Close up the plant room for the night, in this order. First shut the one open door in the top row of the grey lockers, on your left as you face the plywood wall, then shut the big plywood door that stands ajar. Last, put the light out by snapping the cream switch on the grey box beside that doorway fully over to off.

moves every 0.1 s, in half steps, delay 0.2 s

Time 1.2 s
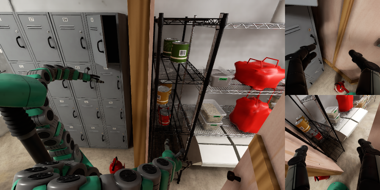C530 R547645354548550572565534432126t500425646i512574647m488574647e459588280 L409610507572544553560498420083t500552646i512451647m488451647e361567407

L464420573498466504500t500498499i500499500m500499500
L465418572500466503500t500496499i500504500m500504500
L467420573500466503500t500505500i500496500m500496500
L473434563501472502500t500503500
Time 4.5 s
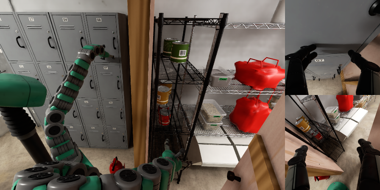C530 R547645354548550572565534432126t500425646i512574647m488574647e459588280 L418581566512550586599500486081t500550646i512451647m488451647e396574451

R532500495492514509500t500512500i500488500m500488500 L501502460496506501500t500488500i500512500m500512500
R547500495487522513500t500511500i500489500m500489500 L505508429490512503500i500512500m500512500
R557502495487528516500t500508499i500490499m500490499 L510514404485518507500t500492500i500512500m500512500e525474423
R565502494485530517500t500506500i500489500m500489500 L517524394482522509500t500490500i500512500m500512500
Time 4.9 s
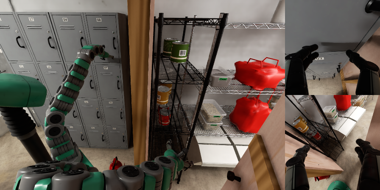C530 R551645353550553569561535429116t500433646i512566647m488566647e461585284 L418581562514550585599500483068t500542646i512457647m488457647e399572446

R568500492484532515500t500505500i500489500m500489500 L523530391479524509500t500488500i500512500m500512500
R568502492484532515500t500506500i500495500m500495500 L530538394478526508500t500497499i500502499m500502499
R568502492484532515500t500507500i500496500m500496500 L532542397476526509500t500488497i500510498m500510498
R568506492484532515500t500501500 L538544400478526510500t500496500i500503500m500503500
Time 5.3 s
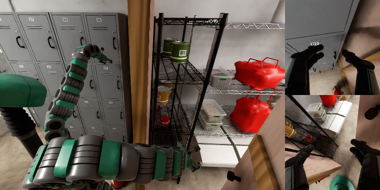C530 R563646352554566552542533415094t500442646i512553647m488553647e469574302 L422585542524559577595502469042t500531646i512471647m488471647e404568429

R568506492484534513500t500508501i500489500m500489500 L539548402478526510500t500492498i500506499m500507499
R566508493484532513500t500501500i500499500m500499500 L540552406478524510500t500502501i500499501m500499501e517502461
R565512491484532513500t500504500i500497500m500497500 L542550412479524509500t500501501i500500501m500499501e519504466
R566514490483532511500t500500499i500504500m500504500 L535542428481520508500i500499501e514504476
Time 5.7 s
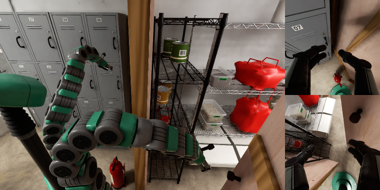C530 R577647349555577532518526405084t500447646i512548647m488548647e480570326 L429595521533570564588502452029t500523644i512477646m488477646e406566416

R564514490483532508500 L524532450485516504500e507502489
R564522487483534508500 L514518473490510503500e503500500
R560522488483532508500
R551526490485528507500
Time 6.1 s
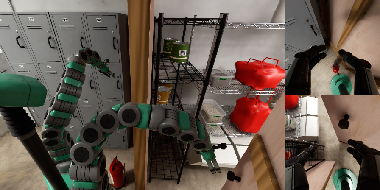C530 R591650347552585509494515401080t500450646i512547647m488547647e493576346 L436604505538577551580500441031t500524645i512477647m488476647e410567409

R536526491489522506500
R522514495496512501500
hold
hold
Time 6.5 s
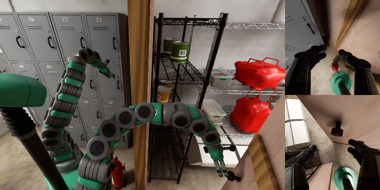C530 R601654344547588490473503404081t500450645i512548647m488548647e506585357 L436604504538579549579500439031t500524645i512477647m488476647e410567409

R498498501500500500500
hold
R500500500
Rt500504500i500498500m500498500 Lt500498500i500503500m500503500
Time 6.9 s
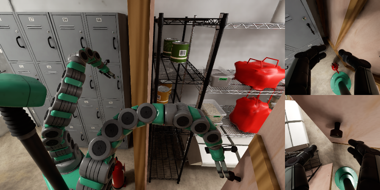C530 R602655344547588489472503404081t500450645i512548647m488548647e507586358 L437604504538579549579500439031t500524645i512477647m488476647e410567410

R506506498t500509500i500493500m500493500 Lt500495500i500505500m500506500
R512512493t500513500i500489500m500489500 Li500505500
R523522487t500501500i500499500m500499500 Lt500495500i500505500m500506500
R529528482t500511499i500490499m500490499 Lt500495500i500505500m500506500
R535534480t500503500i500496500m500496500 Lt500495500i500505500m500506500
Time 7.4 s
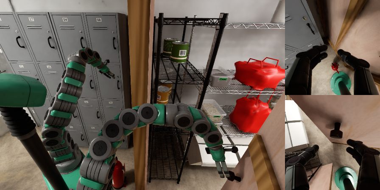C530 R603656343547588488472503404068t500457645i512543647m488543647e508587357 L436604504538579549579500439023t500521645i512480647m488480647e410567410

R535534480500502497500t500504500i500495500m500495500 Lt500495500i500505500m500506500
R527526483t500509499i500493499m500493499 Lt500495500i500505500m500506500
R518518488t500500501i500499500m500499500 Lt500495500i500506500m500506500
R509510495t500499500 Lt500495500i500506500m500506499
